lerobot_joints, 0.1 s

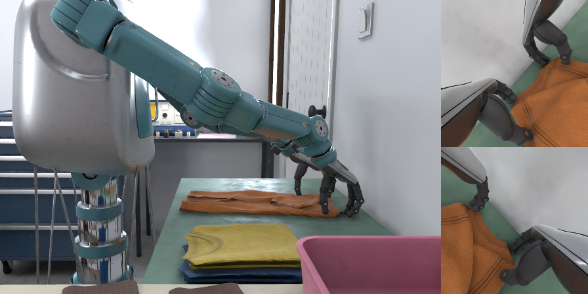R joints 62 6 -68 41 35 -48 37, 635 -103 798, -8 -2 -100, 99 9 -8, 45, tips 15 17 124, 21 76 126, 4 76 126. L joints 46 1 -45 55 8 -50 32, 615 46 801, 7 -2 -100, -98 18 -7, 68, tips 16 -5 124, 21 -88 125, 4 -88 125. Torso joints 347. Base. Camera 304 -1015 1097, 3 99 -15, 100 -3 1
{"right_j1.pos": 61.7, "right_j2.pos": 6.2, "right_j3.pos": -67.6, "right_j4.pos": 40.8, "right_j5.pos": 35.3, "right_j6.pos": -48.2, "right_j7.pos": 36.6, "right_grip.pos": 46, "right_thumb_x.pos": 14.9, "right_thumb_y.pos": 16.5, "right_thumb_z.pos": 124.2, "right_index_x.pos": 21.3, "right_index_y.pos": 76.3, "right_index_z.pos": 125.7, "right_middle_x.pos": 3.8, "right_middle_y.pos": 76.0, "right_middle_z.pos": 125.6, "left_j1.pos": 46.2, "left_j2.pos": 1.4, "left_j3.pos": -44.8, "left_j4.pos": 55.1, "left_j5.pos": 8.3, "left_j6.pos": -49.6, "left_j7.pos": 31.8, "left_grip.pos": 71, "left_thumb_x.pos": 15.5, "left_thumb_y.pos": -4.8, "left_thumb_z.pos": 124.4, "left_index_x.pos": 21.1, "left_index_y.pos": -88.1, "left_index_z.pos": 125.2, "left_middle_x.pos": 3.7, "left_middle_y.pos": -88.3, "left_middle_z.pos": 125.2, "t1.pos": 347.2, "forward.pos": 0.0, "left.pos": 0.0, "turn_left.pos": 0.0}

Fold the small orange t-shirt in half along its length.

{"right_j1.pos": 61.7, "right_j2.pos": 6.2, "right_j3.pos": -67.6, "right_j4.pos": 40.8, "right_j5.pos": 35.3, "right_j6.pos": -48.2, "right_j7.pos": 36.6, "right_grip.pos": 46, "right_thumb_x.pos": 14.7, "right_thumb_y.pos": 16.0, "right_thumb_z.pos": 124.2, "right_index_x.pos": 21.4, "right_index_y.pos": 76.9, "right_index_z.pos": 125.7, "right_middle_x.pos": 3.7, "right_middle_y.pos": 75.9, "right_middle_z.pos": 125.6, "left_j1.pos": 46.7, "left_j2.pos": 1.4, "left_j3.pos": -44.6, "left_j4.pos": 55.5, "left_j5.pos": 8.4, "left_j6.pos": -50.9, "left_j7.pos": 31.7, "left_grip.pos": 67, "left_thumb_x.pos": 15.4, "left_thumb_y.pos": -6.8, "left_thumb_z.pos": 124.3, "left_index_x.pos": 21.1, "left_index_y.pos": -86.1, "left_index_z.pos": 125.2, "left_middle_x.pos": 3.7, "left_middle_y.pos": -87.3, "left_middle_z.pos": 125.1, "t1.pos": 347.2, "forward.pos": 0.0, "left.pos": 0.0, "turn_left.pos": 0.0}
